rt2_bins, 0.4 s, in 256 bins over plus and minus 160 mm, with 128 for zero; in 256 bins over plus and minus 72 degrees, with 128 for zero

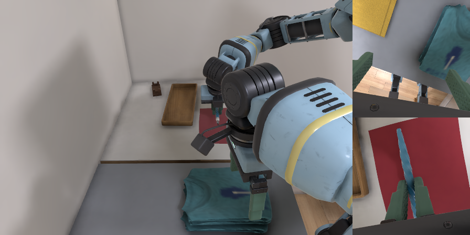R 419 -428 64, -7 -35 -93, -98 18 1, 12. L 484 92 229, 0 0 -100, 0 -100 0, 110. Base. Camera 621 466 656, -5 -83 -56, -99 11 -8

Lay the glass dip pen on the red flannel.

0 129 128 96 128 128 127 235 128 128 128 128 128 128 0 128 128 128
